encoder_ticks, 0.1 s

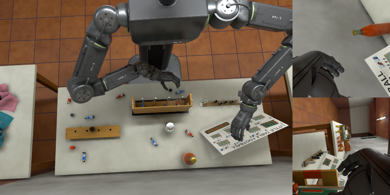R joints 56 34 -124 133 -34 -45 34, 244 48 867, 59 35 -73, -28 93 23, 42, tips 13 12 105, 18 67 106, 3 67 105, -10 67 102, -23 68 92. L joints 81 83 -105 126 14 -30 11, 503 319 987, 66 38 -65, -50 87 0, 50, tips 12 -8 104, 18 -71 106, 4 -70 105, -10 -71 102, -23 -73 92. Torso joints 772. Base. Camera 527 -97 1946, -21 1 -98, 6 100 0
2680,2439,635,3564,1662,1541,2438,42,13,12,105,18,67,106,3,67,105,-10,67,102,-23,68,92,2968,2998,849,3479,2205,1706,2169,50,12,-8,104,18,-71,106,4,-70,105,-10,-71,102,-23,-73,92,772,0,0,2048

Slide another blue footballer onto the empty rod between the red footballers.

2880,2559,612,3625,1786,1730,2486,42,13,11,105,18,67,105,3,66,105,-10,67,102,-23,68,92,2969,2999,848,3480,2205,1706,2169,50,12,-8,105,18,-71,106,4,-70,106,-10,-71,102,-23,-73,92,772,0,0,2048
